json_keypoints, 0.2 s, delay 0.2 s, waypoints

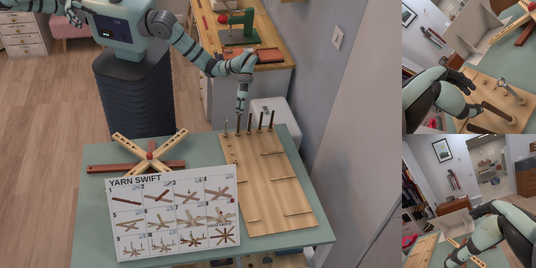R 342 72 499, -2 91 -42, 100 4 4, 81, tips 13 -10 103, 18 89 104, 3 90 105. L 263 676 158, 18 5 -98, -95 -24 -19, 28, tips 13 -19 105, 21 -59 106, 5 -60 105. Base. Camera 1385 941 1185, -65 -26 -72, -36 93 -1
{"right": {"points": [343.8, -37.1, 548.8, 291.7, 70.2, 496.8, 392.2, 73.8, 500.8], "thumb": [12.6, -10.3, 103.3], "index": [17.8, 89.0, 104.3], "middle": [3.4, 89.6, 105.3]}, "left": {"points": [241.0, 670.7, 275.9, 239.9, 670.7, 153.6, 285.2, 682.0, 162.4], "thumb": [12.8, -19.3, 104.6], "index": [20.6, -59.2, 105.8], "middle": [5.3, -59.5, 105.2]}, "base": [0.0, 0.0, 0.000]}

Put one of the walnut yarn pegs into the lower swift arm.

{"right": {"points": [343.6, -37.9, 548.5, 291.8, 69.5, 496.5, 392.2, 73.1, 501.0]}, "left": {"points": [240.5, 670.2, 259.3, 239.1, 670.0, 137.0, 285.0, 681.4, 145.9], "thumb": [12.6, -18.6, 105.0], "index": [20.8, -58.9, 106.0], "middle": [5.3, -59.8, 105.2]}, "base": [-0.1, -0.9, 0.001]}
